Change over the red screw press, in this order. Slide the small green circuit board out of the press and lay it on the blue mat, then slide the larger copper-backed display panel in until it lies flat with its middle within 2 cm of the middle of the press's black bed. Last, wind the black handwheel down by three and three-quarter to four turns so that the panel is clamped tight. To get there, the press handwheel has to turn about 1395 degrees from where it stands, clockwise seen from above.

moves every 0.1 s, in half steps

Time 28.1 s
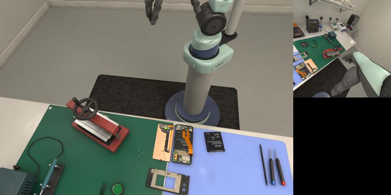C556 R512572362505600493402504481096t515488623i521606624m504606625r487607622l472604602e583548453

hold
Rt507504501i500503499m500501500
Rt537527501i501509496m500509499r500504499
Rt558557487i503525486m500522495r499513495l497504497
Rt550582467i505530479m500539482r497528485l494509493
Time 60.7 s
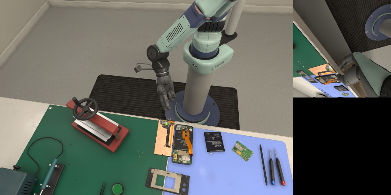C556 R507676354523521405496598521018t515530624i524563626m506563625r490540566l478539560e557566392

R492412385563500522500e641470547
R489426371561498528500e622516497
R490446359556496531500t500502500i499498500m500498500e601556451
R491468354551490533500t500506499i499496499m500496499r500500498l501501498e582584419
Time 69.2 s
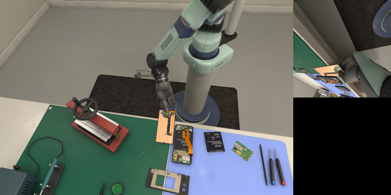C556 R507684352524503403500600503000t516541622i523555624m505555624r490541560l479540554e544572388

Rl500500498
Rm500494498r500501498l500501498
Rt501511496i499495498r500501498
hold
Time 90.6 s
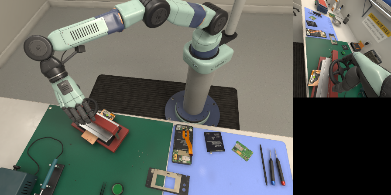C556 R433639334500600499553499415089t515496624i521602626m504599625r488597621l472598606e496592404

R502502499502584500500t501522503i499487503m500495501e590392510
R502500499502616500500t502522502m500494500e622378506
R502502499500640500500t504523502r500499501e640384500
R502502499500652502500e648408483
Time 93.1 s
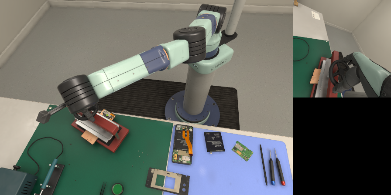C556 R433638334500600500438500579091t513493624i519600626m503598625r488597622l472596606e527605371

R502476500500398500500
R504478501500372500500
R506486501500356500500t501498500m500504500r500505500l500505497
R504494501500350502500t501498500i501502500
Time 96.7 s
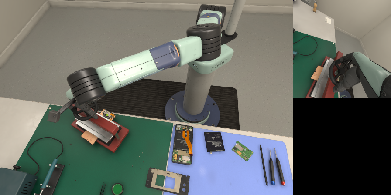C556 R433639334501600499429501571086t511495625i520597625m504596626r487594621l473595607e533604369

hold
hold
R498498501
hold
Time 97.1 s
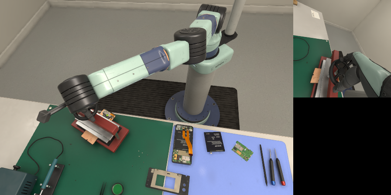C556 R433639334500600499441501581086t513495625i520597625m503596626r488594621l473595607e526607370

hold
R500494502t507521503i500490502
R501490502503496503500t503509502i500495501m500499500
R501482502503470503500t500499500i500501500m500501500
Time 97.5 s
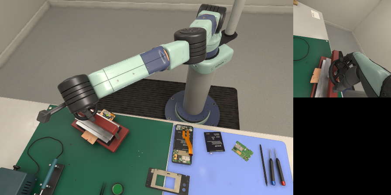C556 R433639334500600500440500580088t514494625i520597626m503597626r488594621l473595607e526607370

R502474500503436503500t499498499i500502500m500503500r500503500l500502499
R502474499502398500500t498497499i500505500m500505500r500505500l500504498
R504480499502370500500t500496499i500505500m500507500r500511500l500508496e623396520
R504488501502354500500i500505499e597376551
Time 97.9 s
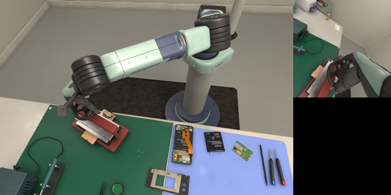C556 R433634334501600500407501537096t513490624i520603625m503603626r487603622l473600604e542596370

R506496501501348502500t502498499m501503499l499506497
R506502501500350502500t502499500l499502499
R506502500500354502500i501501500
R505500497497358503500e416404630
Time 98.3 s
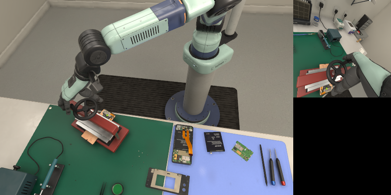C556 R433635335501600501410502457096t515489623i521605624m504605625r487606622l472604603e545574385

R505496497497358503500e395438616
R503494497495356503500e379476596
R500492498496352501500
R500496498496348501500
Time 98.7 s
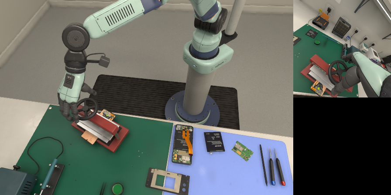C556 R434635334500600501468501405096t515489623i521605624m504605625r487606622l472604603e527568402

R498502500496344499500
R497510503494354499500
R497518505497370497500t500501500i500498500m500498500r500499500l500499500
R498520508497406497500t500504501i500493501m500494500r500495500l500496502
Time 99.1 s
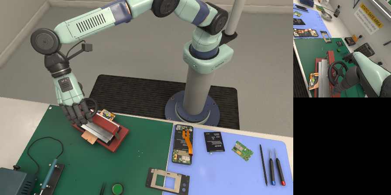C556 R434636334499600500544500410096t515490624i521603625m504604625r488605622l472603603e504583404

R499520506499444498500t500508501i500492501r500495500l500495503
R499512506499476498500m500494500r500495500l500495503
R500508502500494498500t500504501i500498500m500499500r500492500l501495503
R500504500500520498500t500511502i499493501m500497500
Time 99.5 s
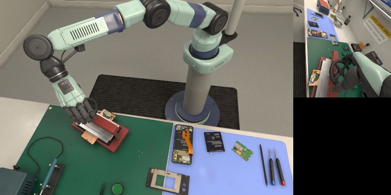C556 R434638335500600499558499418089t515495624i521599625m504600625r488596622l472596606e496592403

R500504500500548500500t500520503i499488502m500494501l500498501e552432505
R502500499500586500500t500523502i499487502m500493501e591394508
R500502498500618500500t502523502i499486502m500493501r500499500l500499501e622380506
R500502498500640500500t502524501m500493500r500499500e641388498
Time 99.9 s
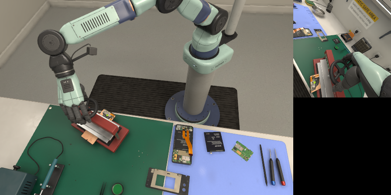C556 R434639334500600500514500401087t514496625i522597626m504598625r488594621l472594607e507579404

R500502500500650502500t503525501e648410483
R500502500500650502500e645442462
R500502502500644502500e639478438
R498502501501640502500t503522501r500496500
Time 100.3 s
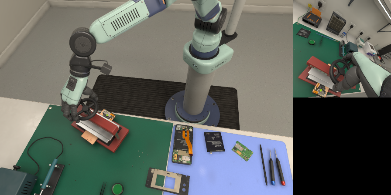C556 R434639334501600499437500422086t515498625i522599625m504599625r487594621l472594607e530568400

R498502501501636502500
R498502500501636502500
R498500500501640502500t499520502r500498501e577622367
R496500499503644503500t498518502e537644375
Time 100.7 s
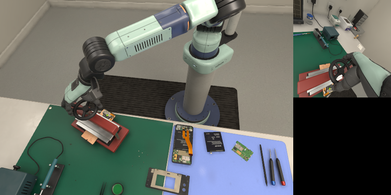C556 R433639334501600499401500486086t517497625i522598625m504598625r487592622l472594607e547578382

R496500499504650501500m500494500e484652397
R498500501504652501500t498521501e429642431
R500500502504640501500t499524501r501499500
R499502504504622501500t501525501
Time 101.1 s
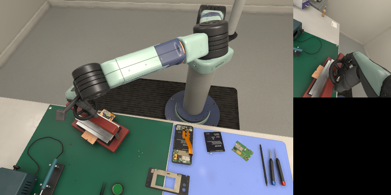C556 R433638334500600499421500561086t514496625i522597626m504598625r487592622l472594607e541600368

R501500504504584501500t502524501i497487501
Rt502523501
R501500504t502522502i497488501
hold
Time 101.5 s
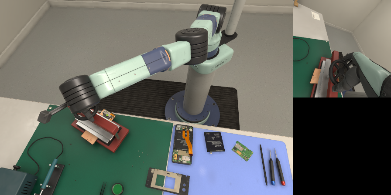C556 R433639334499600500441499580087t516495624i522597626m504597625r488592622l472594607e527607370

Rt501520502i498490501m500496500
Rt501519502
R501500502502502499500t500511502i499495501m500498500r500500499
R503498503t500501500i500499500m500499500r500501500
R504492501500488498500t500498500i500502500m500502500r500502500l500502499
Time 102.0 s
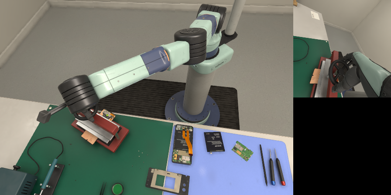C556 R433638334500600500441499581088t516494624i522597626m504597625r488592622l472594607e526607370

R504484499500458498500t500497500m500504500r500504501l500504498
R505478497500420498500t499495499i500504500m500508500r500511500l500508496
R504478499500386500500t499497499i499504500r500511500l500509495e627414503
R504484501502364500500i499505499r500508499e618392529
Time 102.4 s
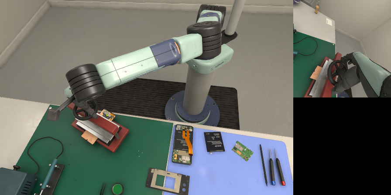C556 R433636334501600500417501556096t516489623i522602625m504604625r488602622l472602603e539599369

R504490501501352502500l500502499e582372562
R504498501501350502500l500498501e533362593
R504502501499352504500l500498501e481366617
R504502499499356504500l500500501e439384629
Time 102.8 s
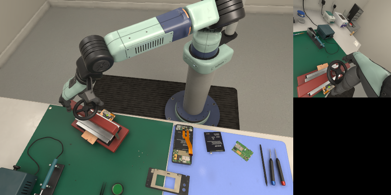C556 R434635334502600501403502478096t515489623i521603625m504605625r488605621l472602603e547578381

R504498499497358503500l500500501e408412628
R504494499497358503500l500501500e388448612
R502492499496354501500e373484590
R500492500496350501500e360522564
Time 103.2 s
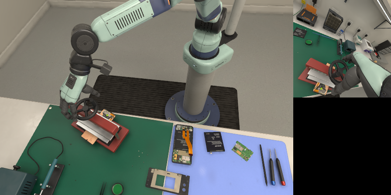C556 R434635334500600502447502415096t515489623i521603625m504605625r488605621l472603603e531568399

R498496500496346499500e350560539
R497504503494346499500e347594518
R497512505494360499500
R496520507497382497500t500509501i500497500m500495500r500495500l500496502
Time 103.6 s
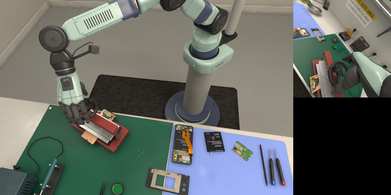C556 R434636334498600501527501404096t515489623i521603625m504605625r488605621l472603603e508579403

R497520505499422498500
R499518506499458498500i500498500m500495500r500495500l500496502
R499510504499486498500t500501501i500504499m500495500r500495500
R500508502500502498500t499507501i501503499m500499500r500497500
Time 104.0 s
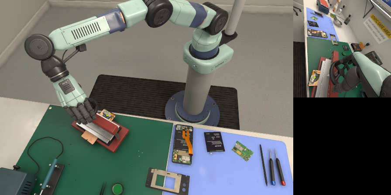C556 R434638335499600499558500418090t516494624i520599626m504599625r488599621l473596606e498591403

R500506500500530500500t499517502i501497501m500498501
R500502498500562500500t500526501i500491502m500495501
R503500497500600500500t501525501i499490502m500493500
R503500497500628500500t503525501m500493500e627388503
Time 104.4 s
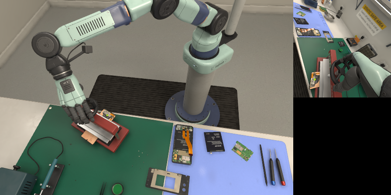C556 R434639335499600500534500406086t514498624i522599626m504599626r488597621l473596607e505582404

R503500497500646500500t503525501e645400489
R500500498500652502500t504525501e650428469
R500500500500648502500e644460451
R498502500499642504500i498490502e636494427
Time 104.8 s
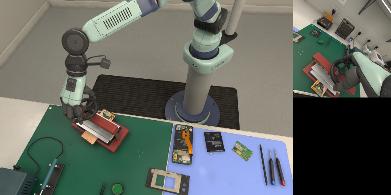C556 R434639334500600501456501410086t514499625i522600626m504600625r488597621l473596607e528568400

R498502500499638504500e626532401
R496500499499638504500t503522500i498487502m500491500e614570382
R496500501501640502500e592604370
R496498501501646502500e559634372
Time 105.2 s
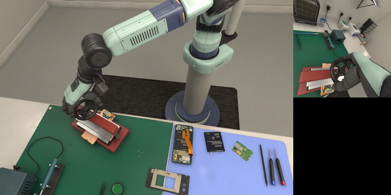C556 R434639334501600500406501466085t518500625i522601625m504600625r488597621l473596606e546576384

R496498501503652503500t499520501i498488503e512648387
R497498503503656505500t498518501i498490503m500493501e457646415
R497498503503650503500t497516501e407628452
R499500506503634503500t497520500i498488502m500493500
